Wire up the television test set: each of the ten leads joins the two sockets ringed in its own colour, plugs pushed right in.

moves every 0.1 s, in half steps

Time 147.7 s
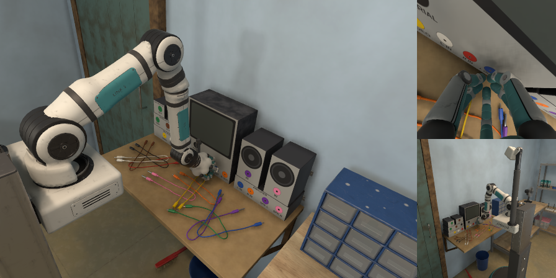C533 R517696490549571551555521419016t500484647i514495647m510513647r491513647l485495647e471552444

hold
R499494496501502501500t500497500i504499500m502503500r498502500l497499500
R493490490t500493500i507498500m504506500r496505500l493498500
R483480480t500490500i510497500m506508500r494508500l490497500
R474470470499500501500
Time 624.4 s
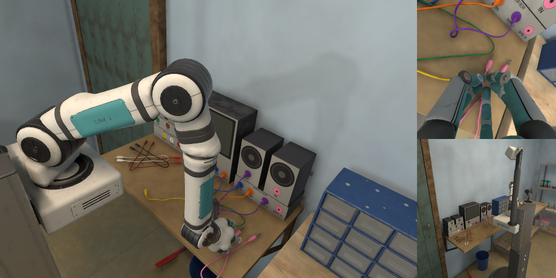C533 R533697403546573551556521420016t500484647i515495647m509513647r490513647l485495647e492550373

R520492500500524500500
R533488499500532500500
R535492499500534500500
R531498501500530500500
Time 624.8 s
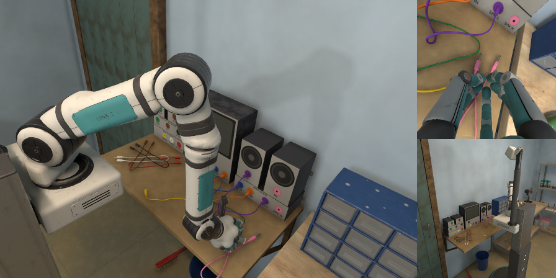C533 R539695402555573540537522410016t500484647i515495647m509513647r490513647l485495647e492548379

R518504502500520500500
R507506499499510499500
R500504497499504499500
R497500500500502500500
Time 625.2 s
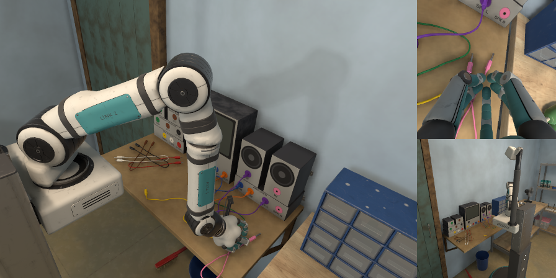C533 R542697402559573534528521406016t500484647i515495647m509513647r490513647l485495647e493550382

hold
hold
hold
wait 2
R507500504500498500500
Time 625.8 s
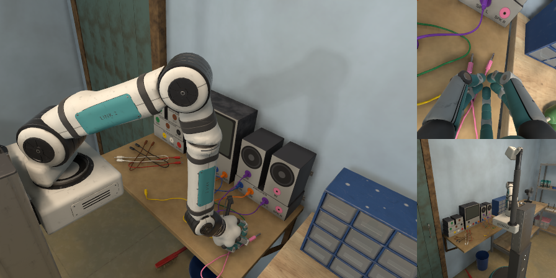C533 R542697403559573534528521406016t500484647i515495647m509513647r490513647l485495647e493550382

R518500510500496500500
R524500513500496500500
R524502513499496499500
R522504515500494500500
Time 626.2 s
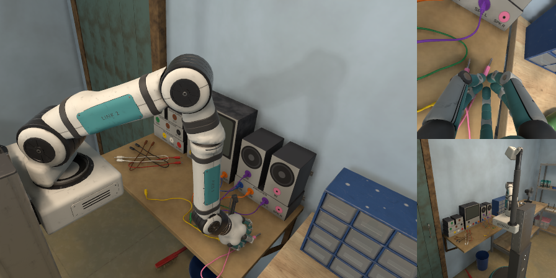C533 R547697405558573536531521407016t500484647i515495647m509513647r490513647l485495647e494551384

R522504515501494499500
R524506513500494497500
R524508513500494500500
R520508512500496500500
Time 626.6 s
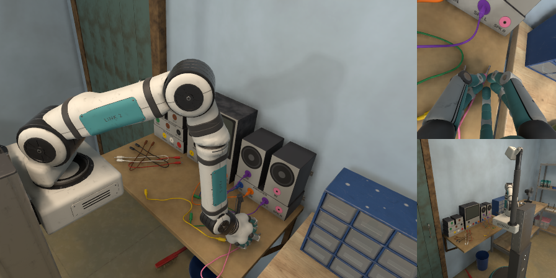C533 R553699409556573538535521409016t500484647i515495647m509513647r490513647l485495647e496554385

R514508509
R508510506500498500500
R504512501
R500514500
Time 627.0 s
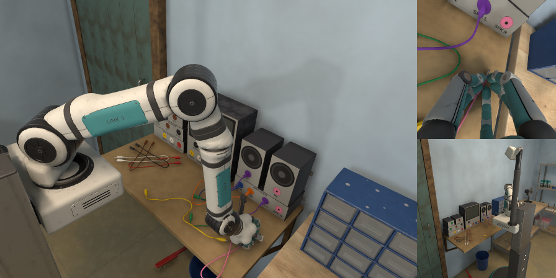C533 R556702410556573539536521409016t500484647i515495647m509513647r490513647l485495647e497557386

R499516499
R497516500
R497514500
R497512500r497498500l498503500
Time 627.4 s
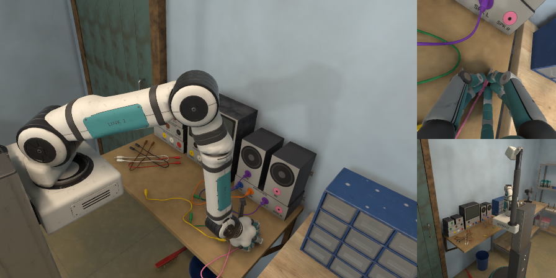C533 R556705410556573539537521409015t500484647i515495647m509513647r494514646l488493646e498560386

R497512500l497503501
R499510501r494499501l495504501
Rl494504502
Rr492500503
Rr491500503l493505503
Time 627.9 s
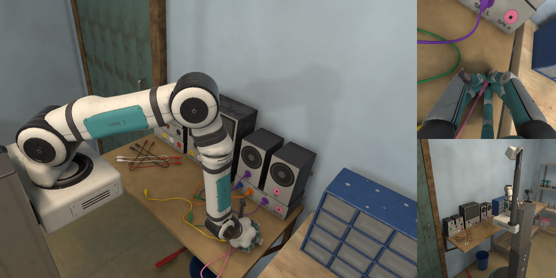C533 R556706410556573539536521409015t500484647i515495647m510513647r495514645l488492645e498561386

Rl493506503
R497508500r490499503l492507503
R497510500r489499503
Rr489498503l492508503
R497512500r488498503
Rl491509503
Rr487498503l490509503
Rr486498503l490510503
Rr485497503l489510503
R499510501l489511503
R497504500r484497503l488512503
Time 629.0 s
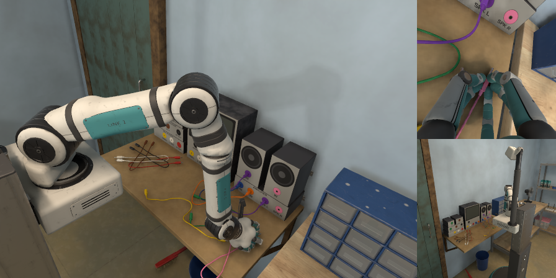C533 R556706410556573539537521409016t500484647i515495647m510513647r494514646l487492646e498561386

R497498500r483497502
R497490500r484496502l489513502
R496482501r486495501
R501466504500496500500r489493500l495512500
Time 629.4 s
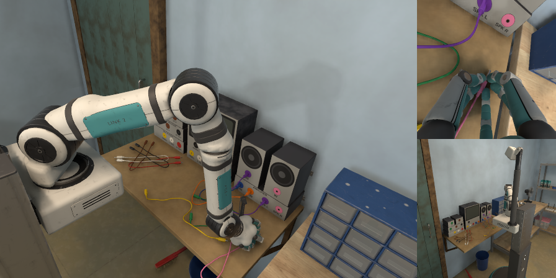C533 R556703410556573539536521409021t500484647i515495647m510513647r484517650l477496650e497558386

R511456512501492499500r494491498l500510498
R533458529501484499500r498488496l505511496
R553470546501478499500r500487495l508511495
R561484555501480499500r502486494l510511494
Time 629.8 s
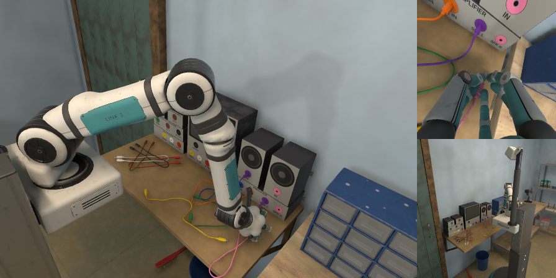C533 R563695417552572546547521414023t500484647i515495647m509513647r480518651l473497651e496554388

R560498556501484499500r503485493l512510493
R547502549500490500500r504484492l513510492
R536504537500496500500r505484492l514510492
R519502523501498499500r506485492l514509492
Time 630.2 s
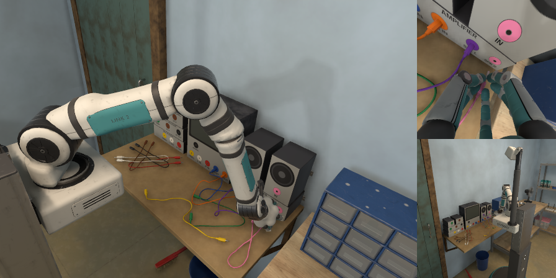C533 R574696428548572550553522418020t500484647i515495647m509513647r486516648l479495648e498560393

R507500510r505485493l514510493
R501498501r503485493l512510493
Rr501485493l511511493
hold
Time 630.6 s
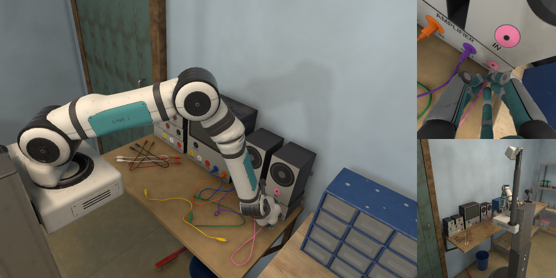C533 R576696429548572551554522419016t500484647i515495647m509513647r492514646l485493647e498561394

R497498500r499485494
Rr499485494l508513494
hold
Rr498484494l508514494
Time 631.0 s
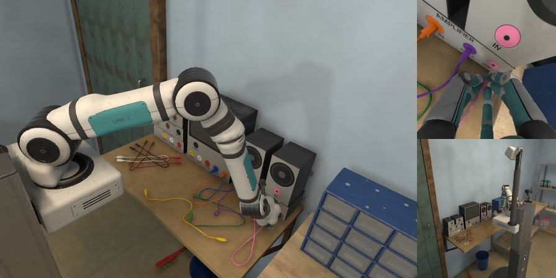C533 R576696430548572551554522419016t500484647i515495647m509513647r493514646l486493646e498561394

hold
Rr497484495l507515494
Rr497484494l507515493
hold
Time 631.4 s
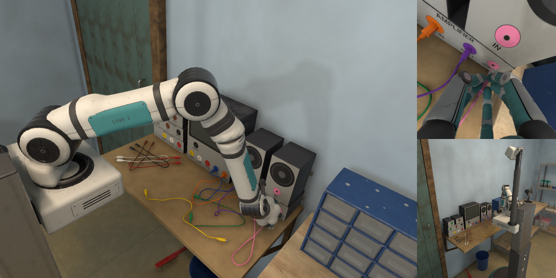C533 R576696430548572551554522419016t500484647i515495647m509513647r492514647l486493647e498561394

Rr496484494l507516493
hold
R500500503499496499500r496483493
R506500506499494499500r495483493l507516493
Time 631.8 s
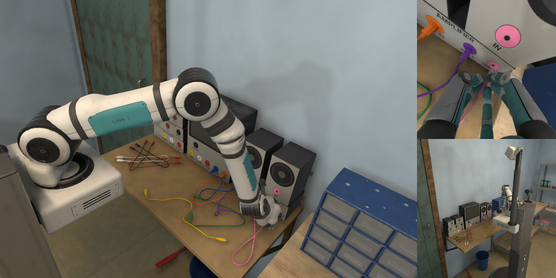C533 R576696430547572551555521419016t500484647i515495647m509513647r492514647l486493647e498561394

R507498507500496500500l507517493
R504496507
R503498506l507517493
R503498506r495482493
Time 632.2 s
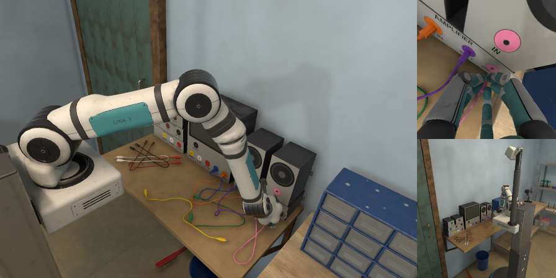C533 R577696431546572552556521420016t500484647i515495647m509513647r492514647l485494647e499562394

R503498506
R503498506l507518493
R501498504r495481493l507518492
hold
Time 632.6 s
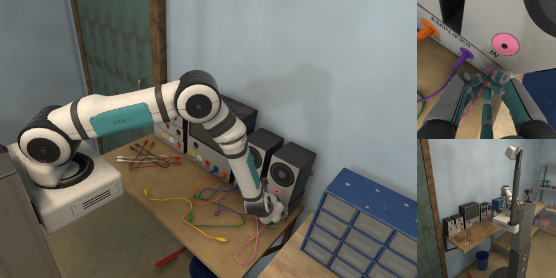C533 R579696432546572552556521420017t500484647i515495647m509513647r491514647l485494647e499563395

Rr495481492
hold
Rr495480492
Rr495480492l508519492
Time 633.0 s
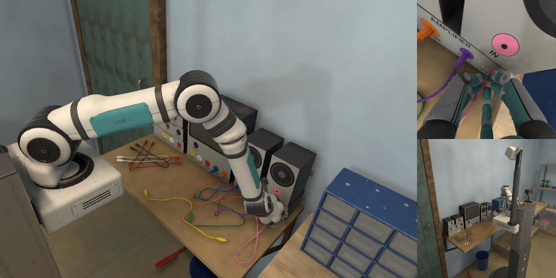C533 R579696433547572552556521420017t500484647i515495647m509513647r491514647l484494647e499563395

Rl508519492
Rr495480491l508519491
R497496500
R497494500r495479491
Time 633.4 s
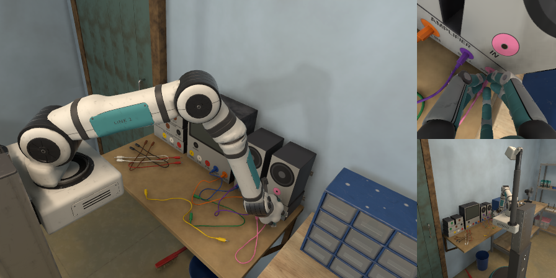C533 R579696433547572552556521420017t500484647i515495647m509513647r491514647l484494647e499563395

R497492500l509520491
R499494501
R503496503
R506496506r496478491
